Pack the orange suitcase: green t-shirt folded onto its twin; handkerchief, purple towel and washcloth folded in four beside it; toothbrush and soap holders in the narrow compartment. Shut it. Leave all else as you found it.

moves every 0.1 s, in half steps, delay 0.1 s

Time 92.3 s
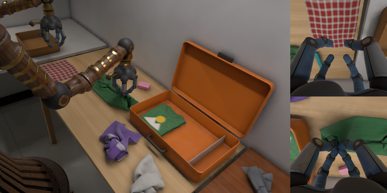C537 R486691506500600501500499600004t500486675i511502674m500510673r491500672e424637423 L366664590500600500401500511050t500535679i535500679m500466679r466500679e272614549

R516532476500498500500
R514534477500498500500
R511534480
R510534484
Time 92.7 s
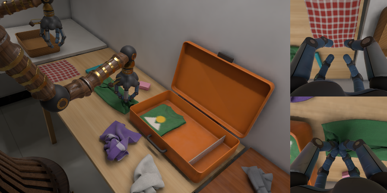C537 R489698501500600500498500600004t500486675i511502674m500510673r491500672e424638420 L366664590500600500401500511050t500535679i535500679m500466679r466500679e272614549

R507534487
R504526490
R504518493501502499500
R501508496
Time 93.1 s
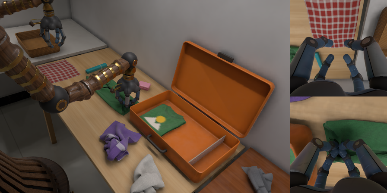C537 R491705499500600500498500600004t500486675i511502674m500510673r491500672e424639419 L366664590500600500401500511050t500535679i535500679m500466679r466500679e272614549

hold
hold
hold
R499500499500502500500t500513492i481498487m500482488r516500489
R497500497500504500500t500511494i485498490m500486491r512500492
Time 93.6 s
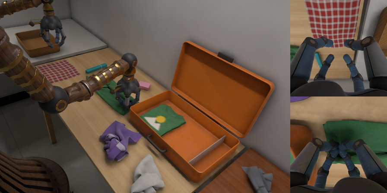C537 R491706499500600501499499600004t500486675i511502674m500510673r491500672e423639418 L366664590500600500401500511050t500535679i535500679m500466679r466500679e272614549

R497500497500506500500t500505496i492498494m500493495r506500496
R497500497500506500500t500497501i502498501m500504502r495500503
R497500500500506500500t500486503i516498505m500517505r482501506
R496500499500506500500t500490504i513499505m500513505r485501506
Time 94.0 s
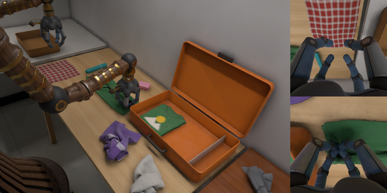C537 R490706499500600500503500600007t500485675i512501674m500511674r490499673e423639418 L366664590500600500401500511050t500535679i535500679m500466679r466500679e272614549

R497500497500504500500t500485504i516500505m500514504r485501504
R497502497501504501500t500491503m500506502r494500502
R497504497501506501500t500485502i515500502m500509501r489500501
R497504497500506500500t500481501i519500500m500512500r484500500
